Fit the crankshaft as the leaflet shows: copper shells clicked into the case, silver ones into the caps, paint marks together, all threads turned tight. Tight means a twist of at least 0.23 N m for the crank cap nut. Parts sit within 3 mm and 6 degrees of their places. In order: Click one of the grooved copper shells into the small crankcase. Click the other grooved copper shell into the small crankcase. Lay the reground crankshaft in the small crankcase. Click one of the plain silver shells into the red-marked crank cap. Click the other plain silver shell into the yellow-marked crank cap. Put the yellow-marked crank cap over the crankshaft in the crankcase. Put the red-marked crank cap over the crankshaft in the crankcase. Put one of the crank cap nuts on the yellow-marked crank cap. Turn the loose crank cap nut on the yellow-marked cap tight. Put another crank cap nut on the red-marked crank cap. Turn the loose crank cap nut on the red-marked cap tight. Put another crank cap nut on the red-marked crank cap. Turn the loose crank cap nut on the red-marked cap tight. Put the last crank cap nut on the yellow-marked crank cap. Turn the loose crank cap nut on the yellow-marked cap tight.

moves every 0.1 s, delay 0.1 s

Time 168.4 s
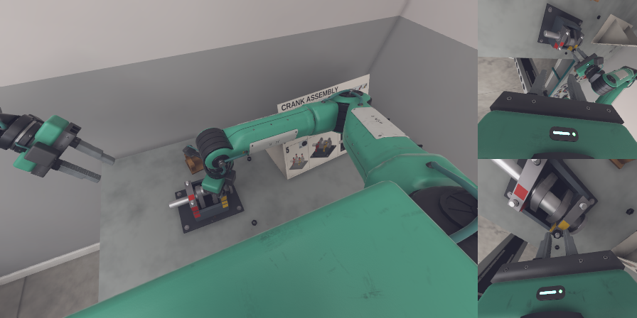C554 R488638317500600500521500598025e575585351 L426592308562578496568448552044e344555230 E478554

R501499499499439500500e498482506
R501499499500439500500
R501499499500439500500
R501499500500439500500
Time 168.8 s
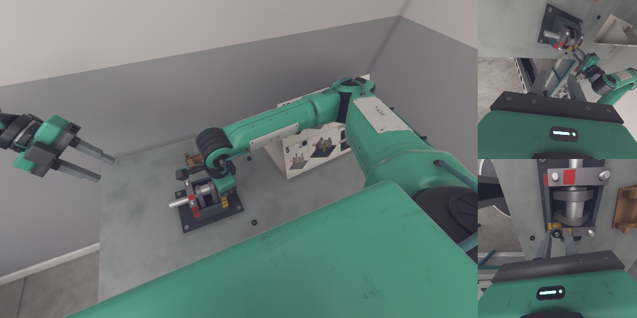C554 R488638317500600500439500580025e574578353 L426592308562578496568448552044e344555230 E478554

R501499500500439500500
R501499499500439500500e496482504
R501499499500439499500
R501499499500439499500
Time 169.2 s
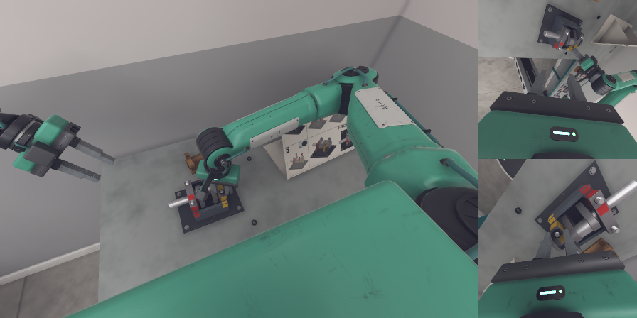C554 R488638317500600500400500504025e573572354 L426592308562578496568448552044e344555230 E478554

R501499499500440500500
R501500499500439500500
R501503499500439499500
R501506500500443499500
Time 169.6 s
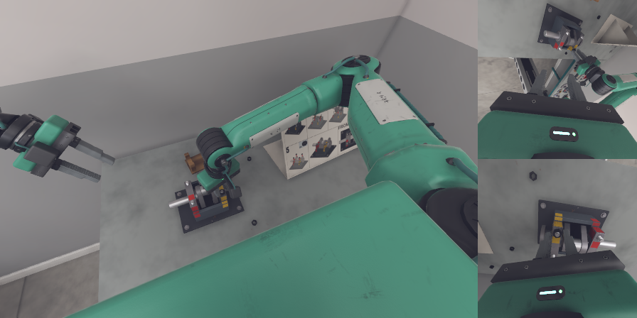C554 R488639317500600500432500427025e571566356 L426592308562578496568448552044e344555230 E478554

R501505500500463500500
hold
R501500499500498500500
R501499499
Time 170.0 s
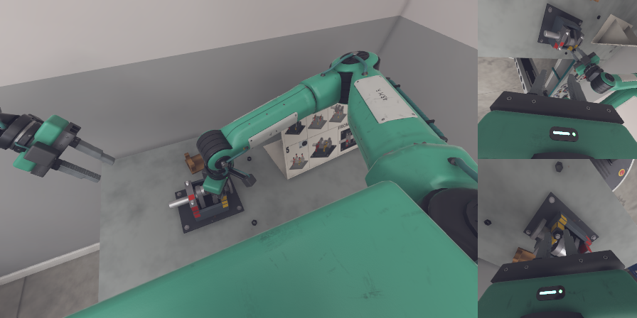C554 R488640317500600500470500405025e570564356 L426592308562578496568448552044e344555230 E478554

R501499499500500500475
hold
hold
hold
R501499500500504500500
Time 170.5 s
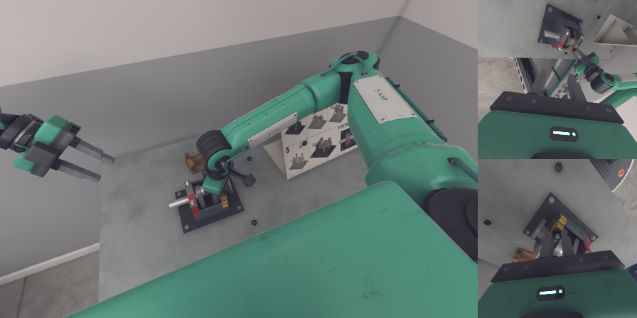C554 R488640317500600500470500405016e570564356 L426592308562578496568448552044e345555230 E478554

R501499500500524500500e502503500
R501499500500547500500
R501500500500559501500
R501500500500561501500
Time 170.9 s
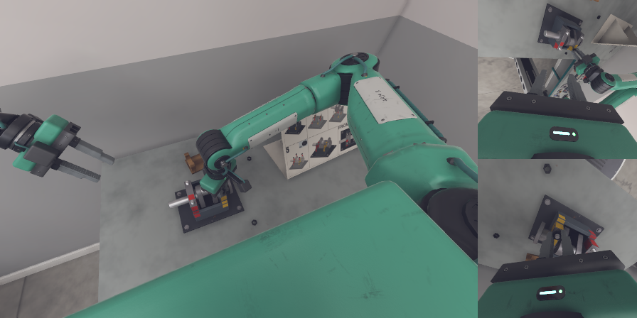C554 R488640317500600500441500419016e571565356 L426592308562578496568448552044e344555230 E478554

R501500500501561500500
R501500500501561500500
R501500500501561501500e504512497
R501500499501561501500
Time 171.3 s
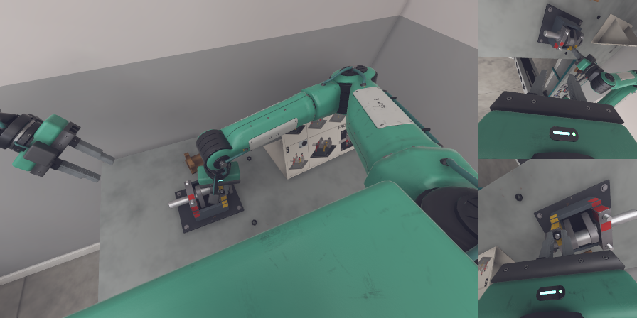C554 R488640317500600500400500493016e572572355 L426591308562578497568448552044e344555230 E478554

R501500499500561501500
R501500499500561501500
R501500500500561501500
R500500500500561500500
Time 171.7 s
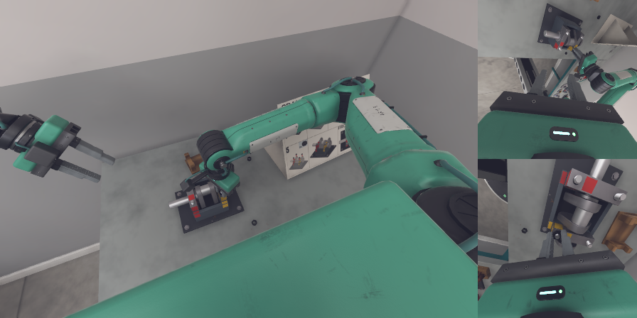C554 R488640317500600500431500572016e574579353 L426592308562578496568448552044e344555230 E478554

R500500500501561500500
R500500500501561501500
R500500500501561501500e502515494
R500500500501561501500
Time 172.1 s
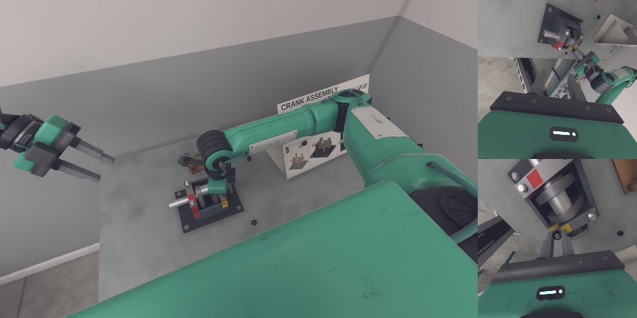C554 R488640317500600500511500599016e575586350 L426592308562578497568448552044e344555230 E478554

R500500500501560500500
R500500500501561500500
R500500500501562500500
R500500500501561500500
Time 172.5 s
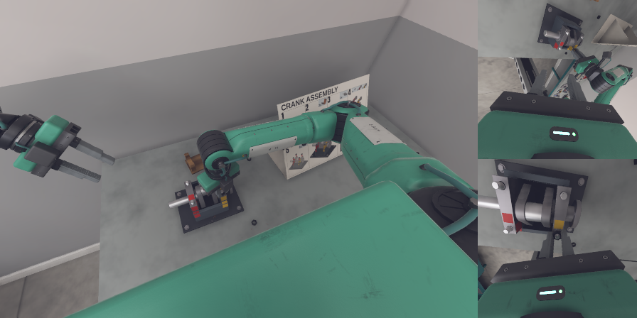C554 R488641317500600499583500556016e576593347 L426592308562578496568448552044e344555230 E478554

R501501500501561500500
R501501500501561500500e499506497
R501501500501561500500e499502499
R501501500501557500500
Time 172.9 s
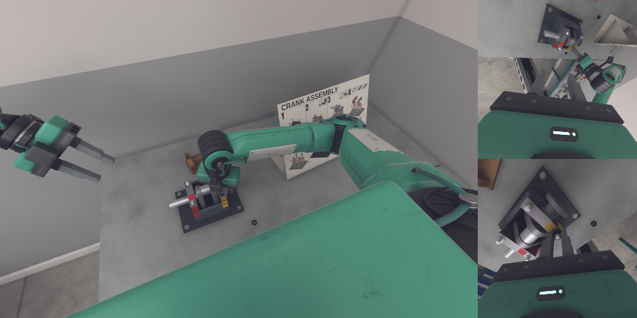C554 R488640317500600499596500472016e576600344 L426592308562578496568448552044e344555230 E478554

R501501500501537500500
R501501500501515500500
hold
hold
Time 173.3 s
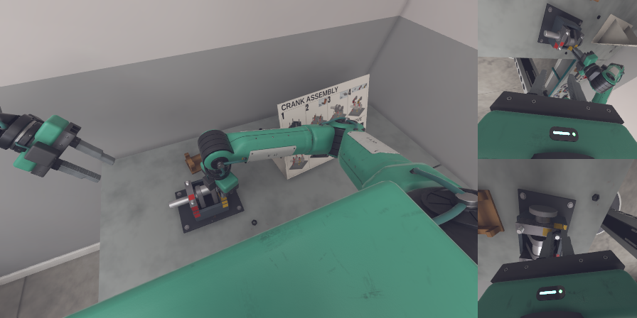C554 R488640317500600499567500426016e576603343 L426592308562578496568448552044e344555230 E478554

R501499500500500500500
hold
hold
hold
R501499499500500500500
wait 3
R501499499500499500510
R501500500501499500509
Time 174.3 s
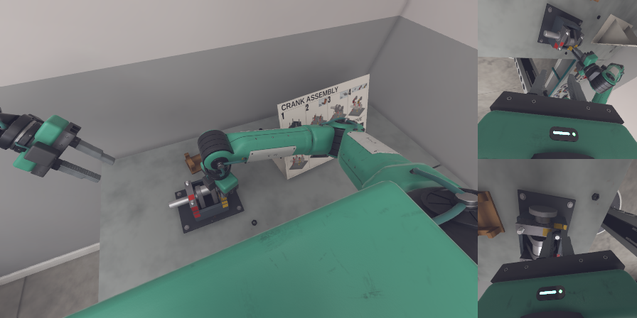C554 R488640317500600499566499425016e576603342 L426592308562578496568448552044e344555230 E478554

R501500500501498500500
R501500499501497500500
R501499499500494500500
R501496499500477500500
